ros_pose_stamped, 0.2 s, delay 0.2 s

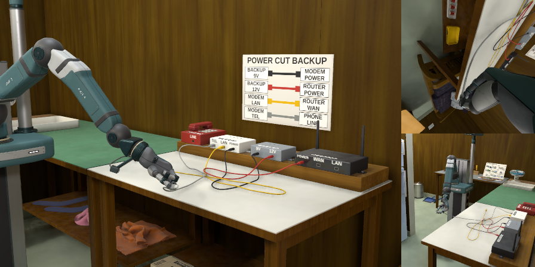R 738 252 78, 90 -26 -34, 12 91 -39, 0, tips 15 35 124, 18 56 125, 7 45 64. Base. Camera 1710 -576 453, -71 69 -17, 70 72 -1
pose: {position: {x: 0.7375, y: 0.2520, z: 0.0780}, orientation: {x: -0.061, y: 0.816, z: -0.201, w: 0.539}}
gripper: {position: 0.0000}
thumb: {thumb_x: 0.0154, thumb_y: 0.0354, thumb_z: 0.1239}
index: {index_x: 0.0175, index_y: 0.0558, index_z: 0.1249}
middle: {middle_x: 0.0066, middle_y: 0.0448, middle_z: 0.0637}
base: {forward: 0.0000, left: 0.0000, turn_left: 0.000}

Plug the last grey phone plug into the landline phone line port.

pose: {position: {x: 0.7430, y: 0.1349, z: 0.0806}, orientation: {x: -0.203, y: 0.743, z: -0.333, w: 0.543}}
gripper: {position: 0.0005}
thumb: {thumb_x: 0.0184, thumb_y: 0.0495, thumb_z: 0.1189}
index: {index_x: 0.0189, index_y: 0.0427, index_z: 0.1196}
middle: {middle_x: 0.0066, middle_y: 0.0448, middle_z: 0.0636}
